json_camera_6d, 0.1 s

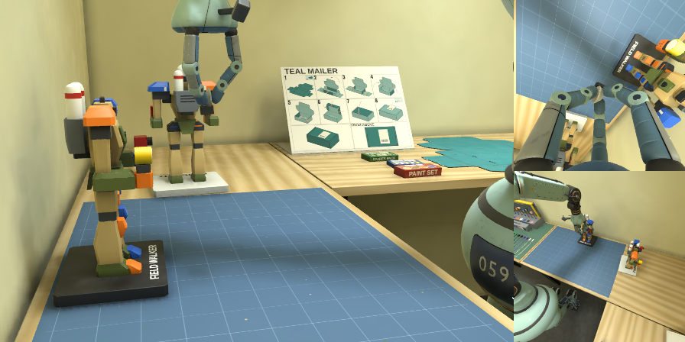R -75 -115 753, 1 97 23, -99 4 -14, 11, tips 0 -11 146, 12 7 147, -13 8 146. Base. Camera 1099, 0 -97 -23
{"arm": {"position": [-0.075, -0.115, 0.753], "rotation": [0.146, 0.231, -0.962, -0.989, 0.041, -0.140], "gripper": 0.011, "thumb": [0.000, -0.011, 0.146], "index": [0.012, 0.007, 0.147], "middle": [-0.013, 0.008, 0.146]}, "base": [0.000, 0.000, 0.000]}

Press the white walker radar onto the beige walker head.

{"arm": {"position": [-0.120, -0.131, 0.719], "rotation": [0.175, 0.231, -0.957, -0.985, 0.039, -0.171], "gripper": 0.000, "thumb": [0.000, 0.002, 0.139], "index": [-0.004, -0.003, 0.137], "middle": [0.001, 0.000, 0.138]}, "base": [0.000, 0.000, 0.000]}
